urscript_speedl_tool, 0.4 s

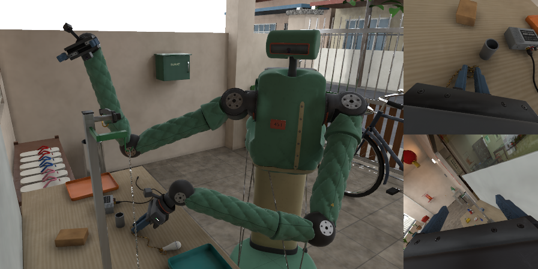R -426 48 1009, 16 9 -98, -91 40 -11, 110. L -226 631 844, -77 64 -4, -6 0 100, 17. Camera 647, 0 32 95, 100 -1 0

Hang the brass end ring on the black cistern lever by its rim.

speedl(in_tool([0.000, 0.000, 0.000, 0.00, 0.00, 0.00]), a=5) # right
rq_move(0) # right
speedl(in_tool([0.010, 0.000, -0.009, 0.01, 0.01, 0.00]), a=5) # left
rq_move(232) # left
